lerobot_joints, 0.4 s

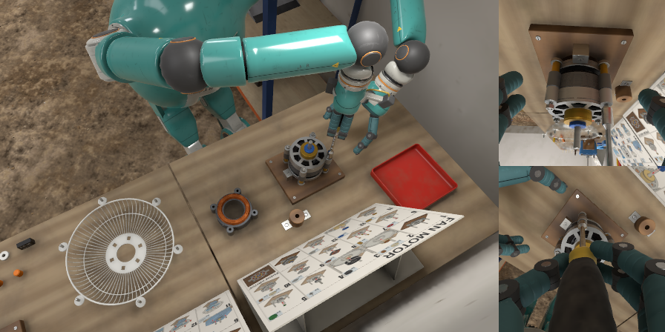R joints 146 30 -98 59 126 -91 117, 552 37 248, 0 0 -100, 49 -87 0, 15, tips 0 -17 145, 12 15 145, -12 16 146. L joints 123 70 -98 91 -41 62 19, 534 111 125, -12 -56 -82, 97 -23 1, 105, tips 0 61 146, 12 -60 147, -12 -61 147. Torso joints 387. Base. Camera 777 -405 930, -37 29 -88, 66 75 -3
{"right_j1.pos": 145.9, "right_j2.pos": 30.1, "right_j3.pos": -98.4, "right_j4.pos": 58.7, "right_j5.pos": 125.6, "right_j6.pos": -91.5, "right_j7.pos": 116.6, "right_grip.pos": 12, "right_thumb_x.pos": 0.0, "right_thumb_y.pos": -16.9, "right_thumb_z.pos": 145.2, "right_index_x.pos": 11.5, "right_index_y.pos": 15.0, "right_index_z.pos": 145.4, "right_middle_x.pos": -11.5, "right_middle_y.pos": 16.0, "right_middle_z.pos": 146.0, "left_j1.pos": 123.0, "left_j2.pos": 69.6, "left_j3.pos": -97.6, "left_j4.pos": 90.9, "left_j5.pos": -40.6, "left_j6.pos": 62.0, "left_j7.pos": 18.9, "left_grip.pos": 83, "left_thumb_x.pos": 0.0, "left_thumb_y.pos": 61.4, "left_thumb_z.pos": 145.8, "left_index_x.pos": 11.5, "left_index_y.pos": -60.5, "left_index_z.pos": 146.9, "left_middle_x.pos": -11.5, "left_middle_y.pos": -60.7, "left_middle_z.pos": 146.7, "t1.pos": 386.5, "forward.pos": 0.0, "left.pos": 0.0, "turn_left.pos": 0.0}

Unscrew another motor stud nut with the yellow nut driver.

{"right_j1.pos": 142.8, "right_j2.pos": 30.5, "right_j3.pos": -92.1, "right_j4.pos": 58.8, "right_j5.pos": 120.3, "right_j6.pos": -94.3, "right_j7.pos": 64.7, "right_grip.pos": 0, "right_thumb_x.pos": 0.0, "right_thumb_y.pos": 5.4, "right_thumb_z.pos": 135.0, "right_index_x.pos": 11.5, "right_index_y.pos": -3.0, "right_index_z.pos": 137.4, "right_middle_x.pos": -11.5, "right_middle_y.pos": -2.1, "right_middle_z.pos": 138.0, "left_j1.pos": 122.9, "left_j2.pos": 69.6, "left_j3.pos": -97.6, "left_j4.pos": 90.9, "left_j5.pos": -40.5, "left_j6.pos": 61.9, "left_j7.pos": 18.8, "left_grip.pos": 84, "left_thumb_x.pos": 0.0, "left_thumb_y.pos": 62.2, "left_thumb_z.pos": 145.9, "left_index_x.pos": 11.5, "left_index_y.pos": -60.6, "left_index_z.pos": 146.7, "left_middle_x.pos": -11.5, "left_middle_y.pos": -60.9, "left_middle_z.pos": 147.0, "t1.pos": 387.4, "forward.pos": -0.2, "left.pos": 0.0, "turn_left.pos": 0.0}
